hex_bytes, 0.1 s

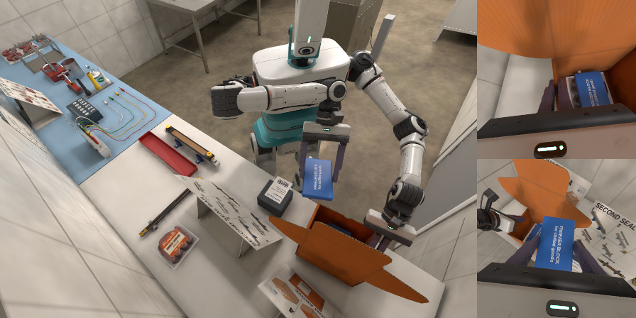R 186 643 381, -13 79 -60, -98 0 22, 90. L 340 848 168, -32 79 -52, -85 0 53, 9. Base. Camera 975, -9 81 58, 99 11 0

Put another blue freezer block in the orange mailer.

8008008008008008006127968397AD87F7F6757F32800800800
